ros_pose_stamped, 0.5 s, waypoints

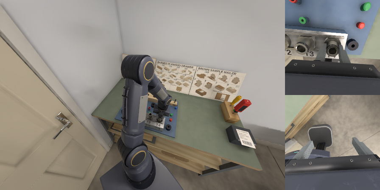R 391 -279 1196, 0 0 -100, 0 -100 0, 110. L 365 305 953, 0 0 -100, 57 -82 0, 32. Base. Head 54 45. Camera 21 66 1598, 42 57 -71, 80 -59 0
right_pose: {position: {x: 0.3910, y: -0.2787, z: 1.1965}, orientation: {x: -1.000, y: 0.000, z: 0.001, w: 0.000}}
right_gripper: {position: 0.1100}
left_pose: {position: {x: 0.3646, y: 0.3049, z: 0.9526}, orientation: {x: 0.954, y: 0.301, z: 0.001, w: 0.001}}
left_gripper: {position: 0.0317}
base: {forward: 0.0000, left: 0.0000, turn_left: 0.000}
head: {pan: 0.934, tilt: 0.784}

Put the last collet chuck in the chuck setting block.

right_pose: {position: {x: 0.3909, y: -0.2787, z: 1.1965}, orientation: {x: -1.000, y: 0.000, z: 0.001, w: 0.001}}
left_pose: {position: {x: 0.3642, y: 0.3048, z: 0.9521}, orientation: {x: 0.953, y: 0.304, z: -0.002, w: 0.000}}
left_gripper: {position: 0.0457}
base: {forward: 0.0000, left: -0.0001, turn_left: -0.001}
head: {pan: 0.932, tilt: 0.783}
